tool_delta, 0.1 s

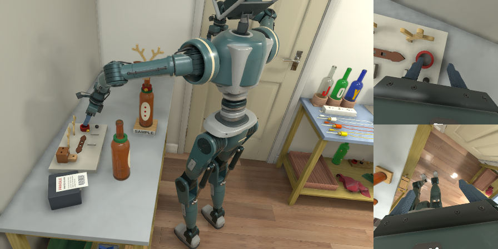R 220 518 1495, 0 100 0, 76 0 66, 110. L -429 859 1160, -42 91 -4, -8 1 100, 60. Base. Camera 926, 7 58 81, 99 -11 0

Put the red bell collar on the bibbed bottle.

R500500500 L506490495500483502500 B500500500
